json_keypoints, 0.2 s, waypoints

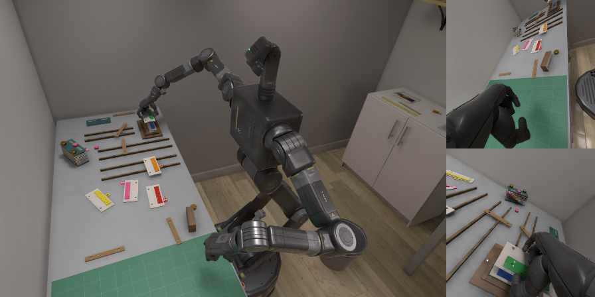R 352 -620 910, 0 18 -98, 100 -2 0, 33, tips 16 14 111, 15 80 113, 6 44 65, -10 43 57, -22 41 52. L 328 379 966, 0 0 -100, -64 77 1, 13, tips 17 -27 106, 17 -67 108, 6 -43 74, -10 -40 66, -21 -39 60. Base. Camera 576 853 1811, -35 -72 -61, -92 39 6
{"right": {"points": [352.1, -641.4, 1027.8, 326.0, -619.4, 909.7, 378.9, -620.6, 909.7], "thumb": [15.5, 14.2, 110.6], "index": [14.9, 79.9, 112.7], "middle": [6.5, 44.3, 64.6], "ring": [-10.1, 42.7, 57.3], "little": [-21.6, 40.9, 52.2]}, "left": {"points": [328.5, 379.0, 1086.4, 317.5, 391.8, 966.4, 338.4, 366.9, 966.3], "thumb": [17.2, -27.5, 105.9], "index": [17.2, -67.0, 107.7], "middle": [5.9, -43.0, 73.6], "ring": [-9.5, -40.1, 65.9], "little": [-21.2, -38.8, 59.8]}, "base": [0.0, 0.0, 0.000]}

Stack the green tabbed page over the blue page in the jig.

{"right": {"points": [350.2, -641.0, 1026.0, 331.7, -619.3, 907.9, 369.5, -620.2, 907.9], "thumb": [15.6, 17.8, 109.9], "index": [15.5, 76.7, 112.6], "middle": [6.5, 43.8, 64.8], "ring": [-10.2, 42.9, 57.1], "little": [-21.0, 40.5, 52.7]}, "left": {"points": [328.5, 379.0, 1086.4, 317.3, 391.8, 966.5, 338.6, 366.6, 966.4], "thumb": [16.7, -26.8, 106.4], "index": [17.1, -66.8, 107.6], "middle": [5.9, -43.1, 73.3], "ring": [-9.6, -40.5, 65.7], "little": [-21.2, -39.0, 59.2]}, "base": [0.0, 0.0, -0.001]}
